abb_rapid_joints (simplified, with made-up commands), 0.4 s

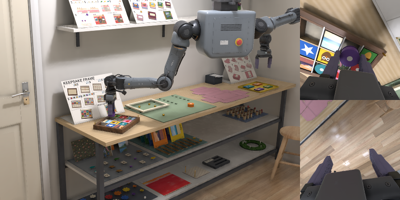R joints -36 106 15 102 -66 9 111, 389 -533 304, 0 0 -100, 0 -100 0, 94. L joints 6 11 63 80 -17 -92 20, 270 647 79, 0 0 -100, 91 -41 0, 49. Torso joints 668. Base. Camera -2229 1108 908, 92 -27 -28, -28 -96 1
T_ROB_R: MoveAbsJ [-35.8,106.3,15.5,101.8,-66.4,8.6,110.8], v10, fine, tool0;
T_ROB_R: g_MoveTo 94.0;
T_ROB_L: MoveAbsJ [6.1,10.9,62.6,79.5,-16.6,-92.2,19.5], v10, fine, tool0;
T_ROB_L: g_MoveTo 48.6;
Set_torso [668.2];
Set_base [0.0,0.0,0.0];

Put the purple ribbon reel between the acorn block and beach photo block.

T_ROB_L: MoveAbsJ [5.9,11.1,62.3,78.3,-16.4,-91.1,19.6], v20, fine, tool0;
T_ROB_L: g_MoveTo 38.6;
